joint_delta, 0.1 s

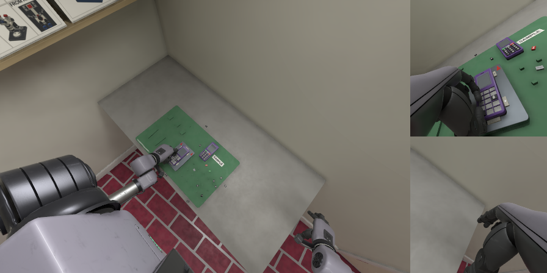R joints -9 36 105 -151 56 -170, 428 -319 131, 0 0 -100, 100 0 0, 96, tips 15 -12 123, 26 105 124, 5 106 125, -16 106 122, -40 102 103. L joints -42 11 108 -8 -25 28, 237 332 29, 9 -3 -100, -98 -19 -8, 3, tips 16 -34 107, 22 -59 110, 5 -44 74, -11 -40 66, -27 -37 59. Torso joints 621. Base. Head 45 68. Camera 201 40 889, 27 27 -92, 70 -71 0

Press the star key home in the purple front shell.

R501501500501501500500t500500500i500500500m500500500r500500500 L503498492499505499501t499501501i500500500m500500500r500500500l500500500 B500500500
